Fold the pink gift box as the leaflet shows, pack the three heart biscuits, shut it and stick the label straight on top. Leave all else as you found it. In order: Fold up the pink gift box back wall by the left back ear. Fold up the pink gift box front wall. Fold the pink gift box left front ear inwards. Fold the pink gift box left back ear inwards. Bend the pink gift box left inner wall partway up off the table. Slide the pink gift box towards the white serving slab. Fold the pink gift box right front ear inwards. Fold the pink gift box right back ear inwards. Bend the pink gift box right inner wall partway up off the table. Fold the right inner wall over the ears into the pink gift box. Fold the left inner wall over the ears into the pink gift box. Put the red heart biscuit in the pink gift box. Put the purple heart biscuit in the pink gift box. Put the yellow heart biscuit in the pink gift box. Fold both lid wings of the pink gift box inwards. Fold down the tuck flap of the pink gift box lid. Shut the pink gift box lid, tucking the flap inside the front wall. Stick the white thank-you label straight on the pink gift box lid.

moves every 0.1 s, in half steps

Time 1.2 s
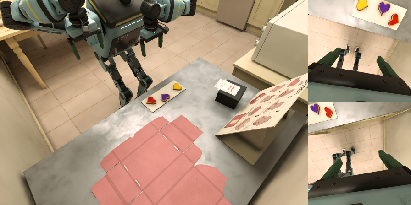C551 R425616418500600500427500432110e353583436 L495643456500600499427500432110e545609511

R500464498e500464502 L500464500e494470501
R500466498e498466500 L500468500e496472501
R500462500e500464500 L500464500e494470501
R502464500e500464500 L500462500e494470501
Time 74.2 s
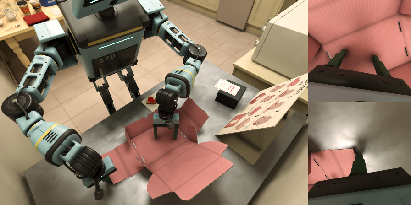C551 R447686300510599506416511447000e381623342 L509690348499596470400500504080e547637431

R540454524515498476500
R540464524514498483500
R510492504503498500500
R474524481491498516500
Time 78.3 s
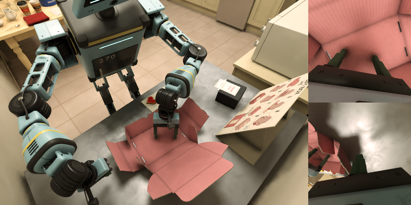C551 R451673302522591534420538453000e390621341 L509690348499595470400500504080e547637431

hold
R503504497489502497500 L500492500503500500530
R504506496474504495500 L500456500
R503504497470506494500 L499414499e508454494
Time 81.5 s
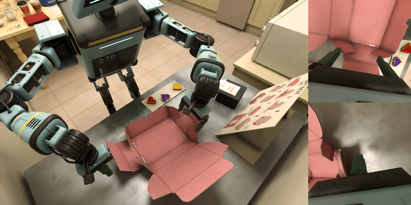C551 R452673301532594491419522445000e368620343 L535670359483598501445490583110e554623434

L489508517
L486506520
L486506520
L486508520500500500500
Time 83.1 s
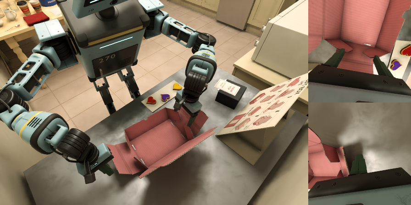C551 R453673302532594490419522445000e368620343 L529672364487599495445497584087e558627439

R533502518499500499500e518490495 L493530493501502501496
R546482524490500496500 L494534494500502500500
R552462530480502492500 L496534496500502500496
R555458533476504491500 L494536497
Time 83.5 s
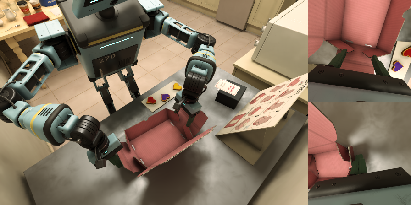C551 R463668308536591481420519444000e371617342 L528673363487599493445498584076e557627439

R557462532476504491520 L494534500503502500496
R559474531476504494500
R555488530477504495500 L494530500503500500496
R534496519486502498500
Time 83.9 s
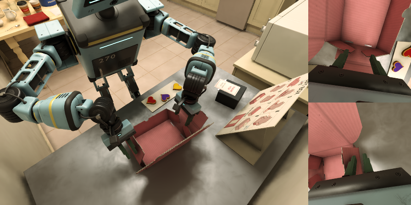C551 R475663315539585464419513443020e377616342 L528673363487599494446498584065e557627439

R511500505496500499500 L497528500501500499496
hold
L496526502501500501496
hold
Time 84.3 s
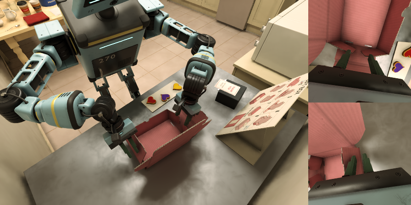C551 R475663316539585463419513443020e378616341 L528674363486599494446498584054e557628439

R501502499 L497522503501500499496
hold
L497520503501500499496
hold
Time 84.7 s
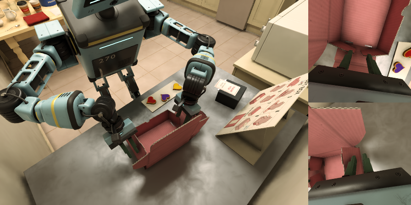C551 R475663315539585464419513443020e378616341 L528675363487599494446498584043e557628439

R501502499 L497518503501502501496
hold
R484504488509500503500e484494502 L499514501501500499496
R460508473518498504496e469494504
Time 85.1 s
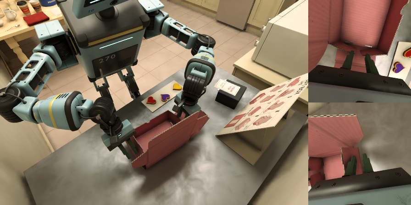C551 R473663314538587467419515444020e377615342 L528675363487599494446498584034e557628439

R444520463524496506500
R444534463526496508496
R448542465524496509500 L499512501
R450546466523496508497 L499512501500500500517
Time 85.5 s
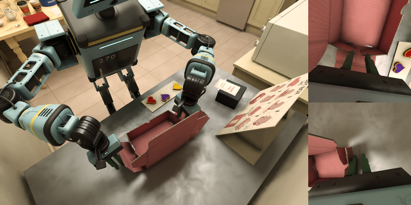C551 R461671306534593485420521444009e371617342 L528675363487599494446498584034e557628439

R452532469517498505500
R458512471506500503497 L499516501503500500540
R473502480501500501500 L497512500503500500540
R490502490500500500497 L497506500503500500538e500494497
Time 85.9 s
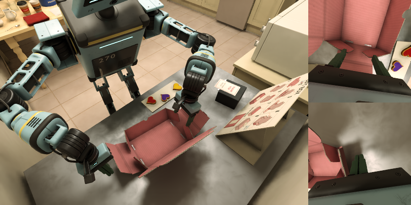C551 R452673301533594491420523445000e368620343 L528672363487599493446499584085e557627439

L497500497
L499492499
L500480500
L500470500
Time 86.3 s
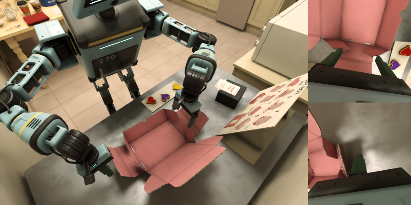C551 R453673301533594490420522445000e368620343 L528669363487599495446498584101e557625438

L499478501
L500492500
hold
hold
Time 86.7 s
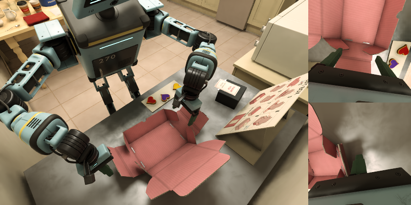C551 R453673301533594490420522445000e368620343 L528667363487599495446497584101e557623438

R497476486488500492500e479486505 L508482486504498504510
R494452469475500482500 L518470473510494507500
R491448463467500477500 L515490476509494505500
R495466468467500477500 L508520486
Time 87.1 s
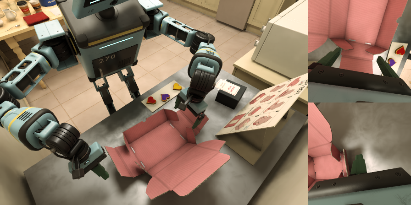C551 R451664295544585472422521441000e361617345 L531664358483599500443491582110e554621433

R504500482478500485500 L506522494501498501500
R508534497491498492500
R509548505
R506544506500500500500
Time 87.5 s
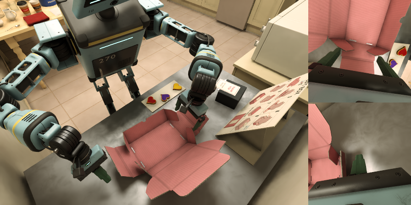C551 R453671294549581467424521439000e357621346 L531666358483599500443490581110e553622433

R504524504
R501508501
hold
hold
L500510500
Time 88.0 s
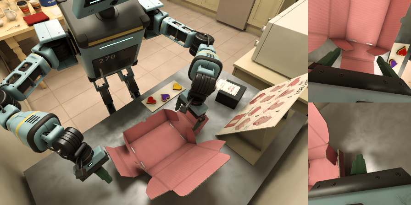C551 R453673294549581467424521439000e358622346 L531666358483599500443490581110e553622433

L500518500
L500520500
L499516501
L493510510
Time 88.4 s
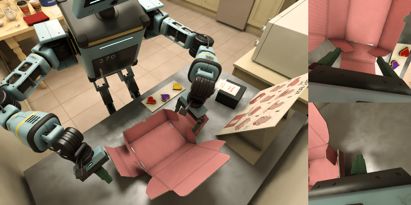C551 R453673294549581467424521439000e358622346 L531670358483599500443490581110e553624433

L488508519499502499500
L486512520494502494500
L488516516488500492497
L490514507491500495500
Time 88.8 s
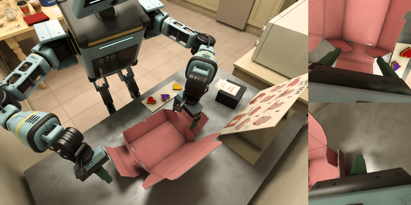C551 R453673294549581467424521439000e358622346 L529672362487599494443498582108e557626438

L494510500499500499496
L494510497
L493512496501500501496
L493516493
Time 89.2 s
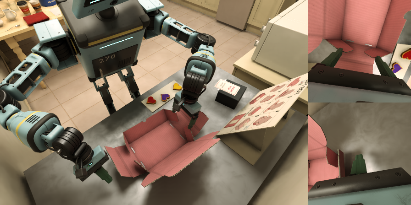C551 R453673294549581467424521439000e358622346 L528672361488599493443499582099e557626438

L493518493501500501496
R500502497 L493522493
R501502499 L493524493503502500496
R517502508 L493530493e493504493
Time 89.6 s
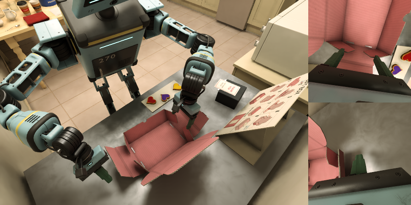C551 R453673294549581467424521439000e358622346 L527672360488599492442500582089e556626437

R533500520 L493532493504502501496
R543484527499502501500e529488489 L496536496503502503500
R549466530496502504500e534478488 L497538497501500501496
R555460532497502506500e542478488
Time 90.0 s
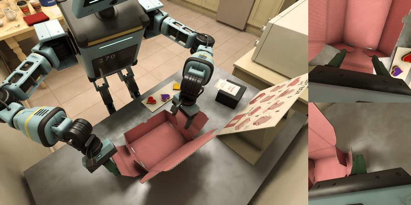C551 R461669301547581465423519439000e364620344 L526672359488599490443501582078e555626436

R556464534497502506520 L499534501506500500496
R556476534494504506500
R553490534496504507500 L501532501504500501496
R533498520497500506500
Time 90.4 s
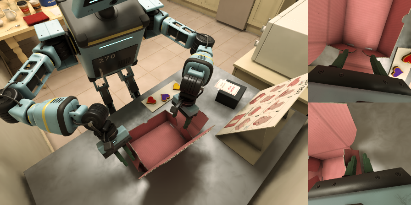C551 R473663309543582462421514440020e375617342 L526673359488599491443501582066e555626436

R513502504 L501530501506500500496
R503504497500500500500
L500526500503500500496
hold
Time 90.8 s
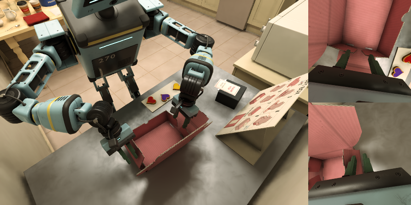C551 R475663310542582462421513440020e376617342 L526674359488599491443500582055e555626436

L501524501503500500496
hold
R501502499500500500520 L501520501503500500496
R514508505497502503500
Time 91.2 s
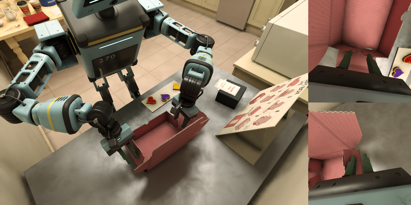C551 R475663310542582462421513440021e376617342 L526675359488599492443500582044e555627436

R532516519496502507535 L500518500503500500496
R537524524495502509500e549498497
R532528522493504510500 L503514500503500500496
R522528515493504510500
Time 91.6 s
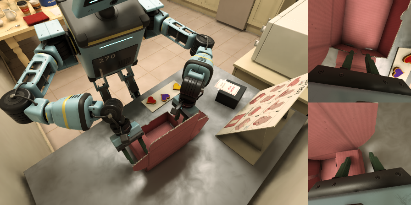C551 R481667314536583457419505442055e385617341 L526675359488599493443499582035e555627436

R513532510495502509500 L500512500
R507534504497502506500
R504534501 L500514500500502500497
R501536501 L501514499499502499500
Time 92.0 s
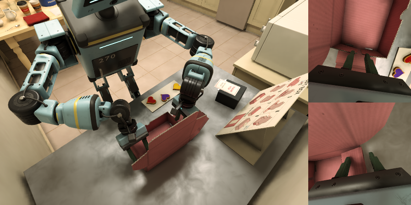C551 R483673315532583454418500443056e390620341 L526676359488599492443499582031e555627436

R499538499500498500496 L501514499499500499496
R494536494
R488532492
R488532492501502501496 L500510500501500499500
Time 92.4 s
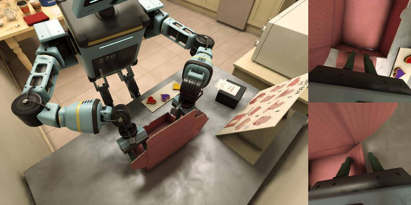C551 R482680315532583454418500443052e389624342 L526676359488599491443500582026e555627436

R491530492e497506500
R494524494500500500496
R496518496
R498514496500500503496 L500510500
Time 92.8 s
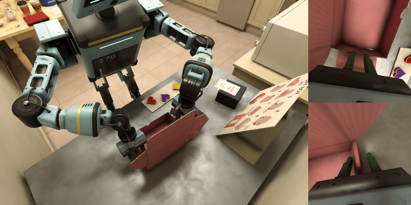C551 R481685314533583454418501443045e388625342 L526676359489599491443501582026e555627436

R498512496500500503500
R498508493499500501496
R497506494
R496506493500502503496
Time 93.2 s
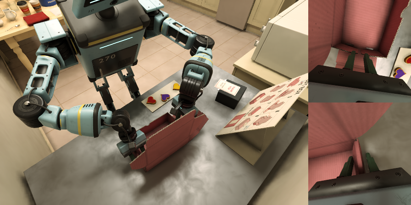C551 R482685314533583454418501442038e389626342 L526676359489599491443501582026e555627436

hold
R496504493499502501496
hold
R496504493500500503496
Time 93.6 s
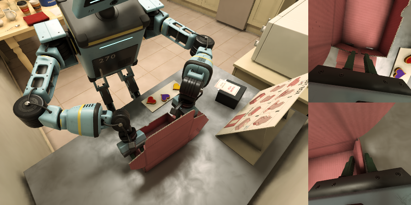C551 R482686314533583455418501443032e389626342 L526676359489599491443501582027e555627436

hold
R494504492499502501496
hold
R496504493499502501496
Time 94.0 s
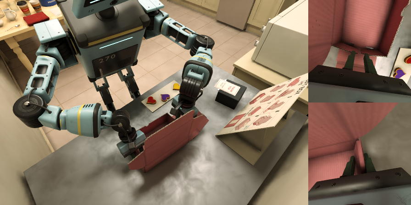C551 R482686315533583455418501442027e389626342 L526676359489599491443501582027e555627436

hold
R496504493499502504496
hold
R496504493497500503506
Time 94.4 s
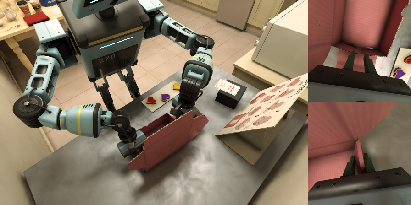C551 R482686314533583455418502443026e389626342 L526676359489599491443501582027e555627436

hold
R496504493497502503506
hold
R497504494499500504506
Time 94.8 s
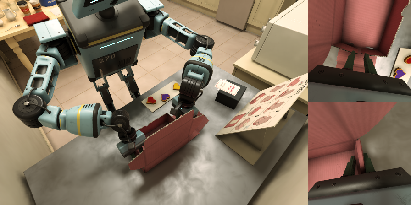C551 R481686314533583455418502443025e388626342 L526676359489599491443501582027e555627436

hold
R497504494497500503506
hold
hold
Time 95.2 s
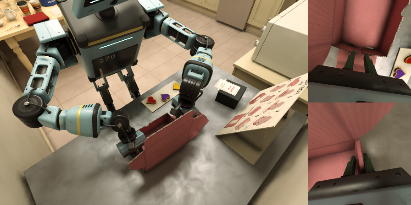C551 R481686314533583455418502442024e388626342 L526676359489599491443501582027e555627436

R497500494499502504506
R497496494
R497494494497500503506
R498498496497500503506
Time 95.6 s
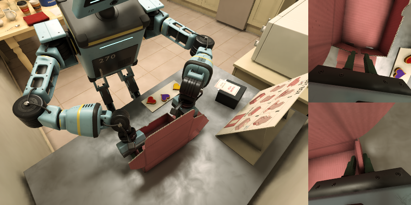C551 R481685314532583455418501443022e388626342 L526676359489599491443501582027e555627436

R498500496499500501506
hold
R498500496499500501506
hold
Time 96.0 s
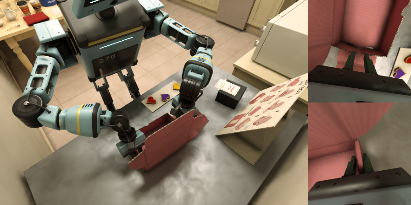C551 R481685314533583455418501443021e388626342 L526676359489599491443501582027e555627436

R498500496497500503506
R498498496497500503504
R498492496
R500492497499500501504
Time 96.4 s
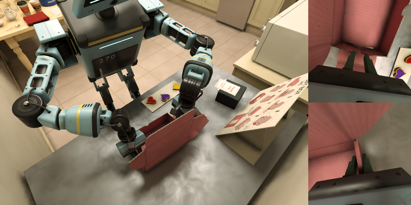C551 R481684314532583455418500443018e388625342 L526676359489599491443501582027e555627436

R501496499499500501504
R501500499500500500504
hold
R503502500499500501504
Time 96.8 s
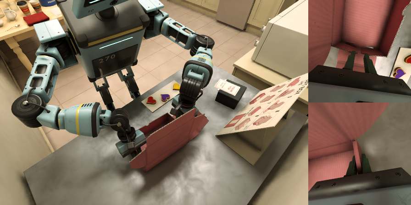C551 R481684313532583455418500443014e388625342 L526676359489599492443501582027e555627436

hold
R503500500500498500504
hold
R503500503500500500504
